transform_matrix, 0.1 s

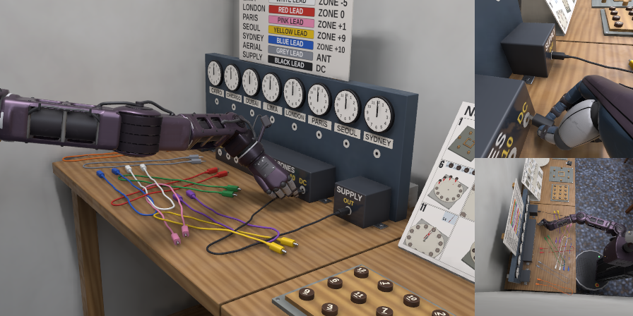R 725 -207 28, 63 16 -76, 4 -98 -18, 2, tips 15 28 104, 14 49 106, 6 37 52, -9 36 47, -18 35 43. Base. Camera 92 -1223 492, 42 86 -31, 90 -44 0
matrix: 0.775 0.036 0.631 0.725 -0.087 -0.983 0.164 -0.207 0.626 -0.182 -0.758 0.028; gripper: 0.002; thumb: 0.015 0.028 0.104; index: 0.014 0.049 0.106; middle: 0.006 0.037 0.052; ring: -0.009 0.036 0.047; little: -0.018 0.035 0.043
base: 0.000 0.000 0.000

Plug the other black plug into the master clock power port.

matrix: 0.774 0.039 0.632 0.727 -0.085 -0.983 0.165 -0.207 0.628 -0.182 -0.757 0.028; gripper: 0.000; thumb: 0.017 0.041 0.100; index: 0.016 0.034 0.100; ring: -0.009 0.035 0.047; little: -0.018 0.034 0.044
